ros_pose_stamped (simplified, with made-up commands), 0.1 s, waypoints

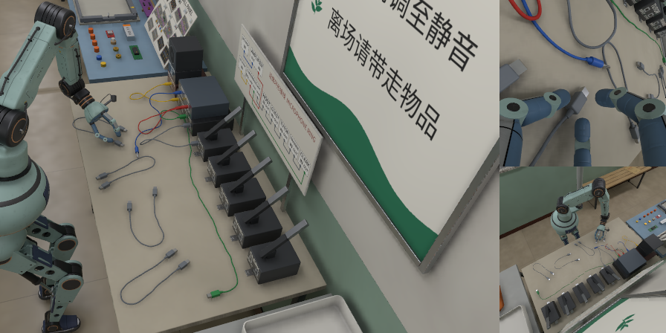R 330 184 35, 50 -67 -55, -54 -74 41, 32, tips 0 -24 147, 21 12 147, -21 12 147. Base. Camera 128 -1348 1358, 34 64 -69, 93 -36 13
pose: {position: {x: 0.3298, y: 0.1843, z: 0.0350}, orientation: {x: 0.861, y: -0.182, z: 0.357, w: 0.313}}
gripper: {position: 0.0317}
thumb: {thumb_x: 0.0000, thumb_y: -0.0239, thumb_z: 0.1468}
index: {index_x: 0.0206, index_y: 0.0121, index_z: 0.1468}
middle: {middle_x: -0.0208, middle_y: 0.0116, middle_z: 0.1467}
base: {forward: 0.0000, left: 0.0000, turn_left: 0.000}

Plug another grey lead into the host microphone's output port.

pose: {position: {x: 0.3312, y: 0.1720, z: 0.0284}, orientation: {x: 0.862, y: -0.179, z: 0.358, w: 0.311}}
gripper: {position: 0.0323}
thumb: {thumb_x: 0.0000, thumb_y: -0.0244, thumb_z: 0.1465}
index: {index_x: 0.0207, index_y: 0.0118, index_z: 0.1471}
middle: {middle_x: -0.0210, middle_y: 0.0117, middle_z: 0.1462}
base: {forward: -0.0004, left: -0.0001, turn_left: 0.000}
